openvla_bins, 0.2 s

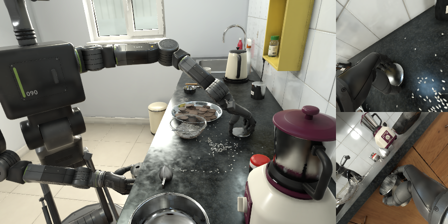R -103 233 832, 84 -20 50, 54 32 -78, 68, tips 16 6 124, 20 88 125, 4 89 125, -12 89 121, -28 89 109. L 311 86 916, 8 90 43, -99 12 -8, 72, tips 14 -2 124, 22 -89 125, 4 -89 125, -13 -82 121, -28 -84 109. Camera 1410, -6 -90 -42

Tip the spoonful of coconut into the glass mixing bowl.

128 128 128 128 128 128 141 128 128 128 128 128 128 128 128 128 128 128 128 128 128 128 124 135 115 128 128 128 151 128 128 128 128 128 128 128 128 128 128 128 128 128 128 128
